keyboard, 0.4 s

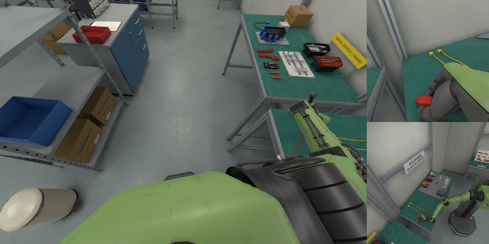R 721 576 356, 52 69 50, 74 -6 -67, 13, tips 18 27 124, 15 66 125, 7 44 74, -10 40 66. Base. Camera 578, 0 87 49, 100 0 0

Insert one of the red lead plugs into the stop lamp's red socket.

> x7 thumb 0 3 0 index 0 -6 0
